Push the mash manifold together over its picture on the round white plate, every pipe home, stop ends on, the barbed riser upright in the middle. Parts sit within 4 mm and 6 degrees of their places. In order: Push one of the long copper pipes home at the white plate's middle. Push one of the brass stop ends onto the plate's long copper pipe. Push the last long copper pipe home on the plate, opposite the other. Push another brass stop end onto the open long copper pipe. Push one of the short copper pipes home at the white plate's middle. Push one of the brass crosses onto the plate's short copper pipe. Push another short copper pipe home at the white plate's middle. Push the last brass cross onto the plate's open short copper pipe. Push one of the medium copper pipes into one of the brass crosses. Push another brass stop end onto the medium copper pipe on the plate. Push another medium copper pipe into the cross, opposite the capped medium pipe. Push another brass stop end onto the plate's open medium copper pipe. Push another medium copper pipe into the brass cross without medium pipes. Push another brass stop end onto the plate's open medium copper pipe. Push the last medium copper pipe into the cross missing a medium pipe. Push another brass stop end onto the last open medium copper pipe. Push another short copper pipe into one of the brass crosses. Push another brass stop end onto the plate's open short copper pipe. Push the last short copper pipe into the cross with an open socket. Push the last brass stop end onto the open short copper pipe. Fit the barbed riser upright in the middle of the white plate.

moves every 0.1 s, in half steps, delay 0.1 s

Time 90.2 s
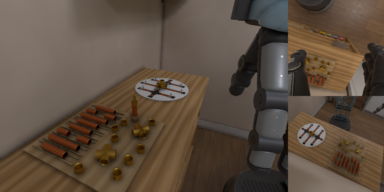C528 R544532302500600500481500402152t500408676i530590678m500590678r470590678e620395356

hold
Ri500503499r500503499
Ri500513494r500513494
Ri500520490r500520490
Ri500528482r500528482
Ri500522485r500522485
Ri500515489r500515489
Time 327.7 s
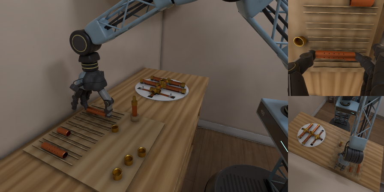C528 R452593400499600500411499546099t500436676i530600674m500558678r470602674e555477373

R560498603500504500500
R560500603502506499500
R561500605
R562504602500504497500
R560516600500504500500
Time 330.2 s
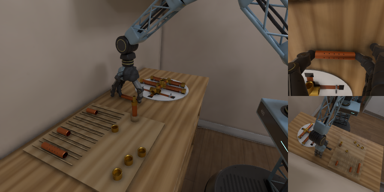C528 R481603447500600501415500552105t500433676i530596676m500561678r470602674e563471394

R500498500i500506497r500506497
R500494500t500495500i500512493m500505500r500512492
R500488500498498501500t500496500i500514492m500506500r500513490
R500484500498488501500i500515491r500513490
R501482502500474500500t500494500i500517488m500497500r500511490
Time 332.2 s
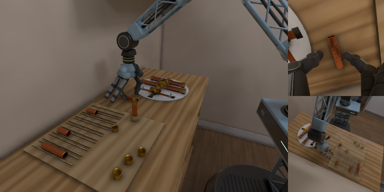C528 R482599446500600500430500429046t500458676i530624657m500527678r470622659e572467409

R503504500500460500500t500512500
R502510499500472500500t500501500m500497500
R500516500500484500500t500504499i500497502m500491498r500501499
R500516500500492500500t500502500i500500499m500501500r500503497
R500510500t500505500i500501499m500502500
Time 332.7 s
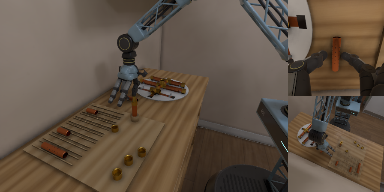C528 R483602446500600500448500415031t500466676i530622659m500521677r470621660e572468412

R500504500t500505500
Rt500502499i500501500m500498499r500503497
Rt500505498i500495504m500490497r500500499
Rt500500501i500500501m500501500r500503497
R500500500t500503500i500499501m500498500r500503497
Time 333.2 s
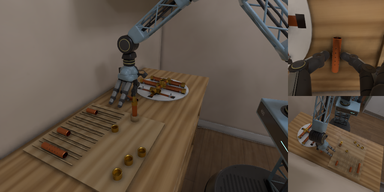C528 R483603446500600500448500415025t500471675i530622659m500520676r470619662e572469412

R500502500500502500500t500500501i500503497m500506502r500508493
R500504500m500501501r500506495
R500504500498502501500t500503500i500501499m500497501
Rt500504500
R500502500t500505500m500496500
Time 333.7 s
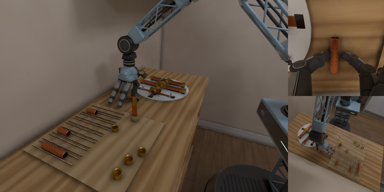C528 R483603447499600499447499415024t500473676i530625657m500521678r470625657e572469412

Rt500504500m500495500
Rt500505500m500495500
Rm500495500
Rt500502500m500497499
Rt500505498i500495504m500492496r500497502
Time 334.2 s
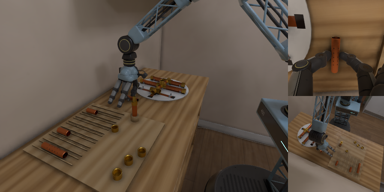C528 R483603447500600499447499415018t500476676i530625657m500518679r470625657e572469412

Rt500508497i500493506m500486494r500493506
Rt500509496i500493506m500486494r500493506
R503500503t500510497i500492506m500486495r500492506
R506492511i500492506r500492506
R519474533i500492506r500492506e518486503
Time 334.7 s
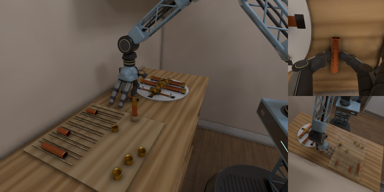C528 R483603447500600499447499415016t500477675i530616664m500517678r470616664e572469412

R534460558i500492505r500492505
R547462583i500492505m500485494r500492505
R554476598498500501500i500492505r500492505
R556488601i500492505r500492505
R554494593498498501500i500492504r500493504
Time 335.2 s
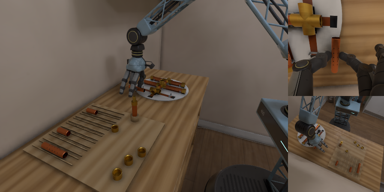C528 R493596465499600498447498415016t500477676i530604672m500517678r470605672e579465418

R540504568
R524510545
R509508521i500497501r500498501
R503504507
hold
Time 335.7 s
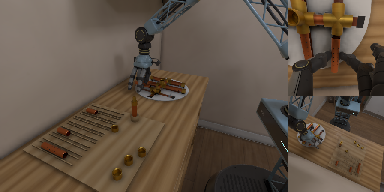C528 R501597479498600498448497415016t500477676i530596676m500517678r470598675e584466426

hold
R499504496501500502500
R498510491504500505500
R499514493
R500514497
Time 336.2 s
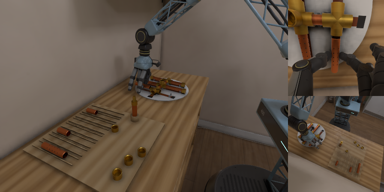C528 R500599478497600499448498415016t500477676i530595676m500517678r470598675e584466426

R502512499
R505506496498500501500
R509502492
R515500493
R518500491499500498500
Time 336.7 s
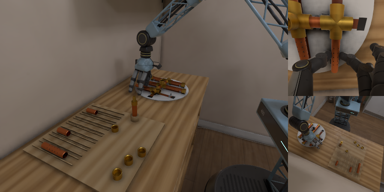C528 R502601476496600499448497415016t500477676i530595676m500517678r470598675e584465425

R518498491499500496500
R512500493
R506500495499500498500
R503500497
hold
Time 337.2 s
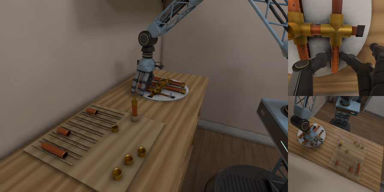C528 R505601475498600498448497415016t500477676i530595676m500517678r470598675e585464425

hold
Rt500505498m500493497
Rt500499500m500499500
Rm500501500
Rt500499500
Rt500499500m500501500
Rt500499500
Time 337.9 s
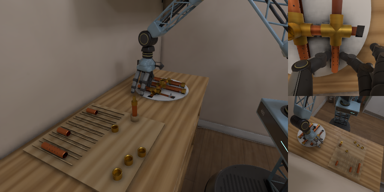C528 R505601475498600498448497415020t500475676i530595676m500519678r470598675e585464425

Rt500495500i500502499m500505500r500502499
Rt500498500i500510495m500503500r500509495
R500490500t500496500i500514493m500506500r500513492
R500474500t500494500i500519489m500507500r500515490
R500446500i500517488m500507500r500515490
R502424499t500497500i500514490r500513490
